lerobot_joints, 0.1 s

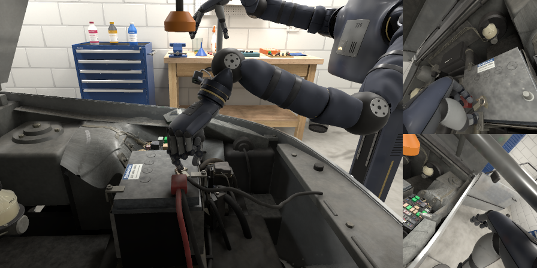R joints 101 23 -79 91 -114 91 -115, 600 -49 1134, 0 0 -100, 100 0 0, 96, tips 15 -12 123, 21 106 124, 4 106 125, -13 107 122, -28 104 102. L joints 48 30 -21 72 12 -83 31, 677 412 897, -6 12 -99, -88 -48 0, 11, tips 15 -29 125, 15 -65 126, 6 -44 74, -10 -40 66, -21 -39 60. Torso joints 679. Camera 674 879 1173, -5 -91 -41, -100 5 1
{"right_j1.pos": 101.1, "right_j2.pos": 23.2, "right_j3.pos": -78.5, "right_j4.pos": 90.5, "right_j5.pos": -113.7, "right_j6.pos": 90.9, "right_j7.pos": -115.2, "right_grip.pos": 100, "right_thumb_x.pos": 14.9, "right_thumb_y.pos": -12.0, "right_thumb_z.pos": 123.1, "right_index_x.pos": 21.1, "right_index_y.pos": 105.6, "right_index_z.pos": 124.2, "right_middle_x.pos": 3.9, "right_middle_y.pos": 106.3, "right_middle_z.pos": 125.3, "right_ring_x.pos": -12.6, "right_ring_y.pos": 106.7, "right_ring_z.pos": 121.6, "right_little_x.pos": -28.2, "right_little_y.pos": 104.3, "right_little_z.pos": 102.2, "left_j1.pos": 47.5, "left_j2.pos": 30.1, "left_j3.pos": -21.2, "left_j4.pos": 71.7, "left_j5.pos": 11.8, "left_j6.pos": -83.5, "left_j7.pos": 31.0, "left_grip.pos": 11, "left_thumb_x.pos": 14.8, "left_thumb_y.pos": -28.7, "left_thumb_z.pos": 124.7, "left_index_x.pos": 15.2, "left_index_y.pos": -65.4, "left_index_z.pos": 125.7, "left_middle_x.pos": 6.2, "left_middle_y.pos": -43.8, "left_middle_z.pos": 74.0, "left_ring_x.pos": -9.6, "left_ring_y.pos": -40.2, "left_ring_z.pos": 65.7, "left_little_x.pos": -21.3, "left_little_y.pos": -39.0, "left_little_z.pos": 59.7, "t1.pos": 678.8}

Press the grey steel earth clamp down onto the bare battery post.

{"right_j1.pos": 101.1, "right_j2.pos": 23.2, "right_j3.pos": -78.5, "right_j4.pos": 90.5, "right_j5.pos": -113.7, "right_j6.pos": 90.8, "right_j7.pos": -115.2, "right_grip.pos": 100, "right_thumb_x.pos": 14.9, "right_thumb_y.pos": -12.0, "right_thumb_z.pos": 123.1, "right_index_x.pos": 21.1, "right_index_y.pos": 105.6, "right_index_z.pos": 124.2, "right_middle_x.pos": 3.9, "right_middle_y.pos": 106.3, "right_middle_z.pos": 125.3, "right_ring_x.pos": -12.6, "right_ring_y.pos": 106.7, "right_ring_z.pos": 121.6, "right_little_x.pos": -28.2, "right_little_y.pos": 104.3, "right_little_z.pos": 102.2, "left_j1.pos": 48.3, "left_j2.pos": 29.4, "left_j3.pos": -21.7, "left_j4.pos": 70.3, "left_j5.pos": 9.5, "left_j6.pos": -84.4, "left_j7.pos": 33.3, "left_grip.pos": 11, "left_thumb_x.pos": 14.6, "left_thumb_y.pos": -28.3, "left_thumb_z.pos": 124.2, "left_index_x.pos": 15.0, "left_index_y.pos": -65.1, "left_index_z.pos": 125.7, "left_middle_x.pos": 6.3, "left_middle_y.pos": -43.8, "left_middle_z.pos": 74.0, "left_ring_x.pos": -9.6, "left_ring_y.pos": -40.2, "left_ring_z.pos": 65.7, "left_little_x.pos": -21.4, "left_little_y.pos": -39.0, "left_little_z.pos": 59.0, "t1.pos": 678.8}
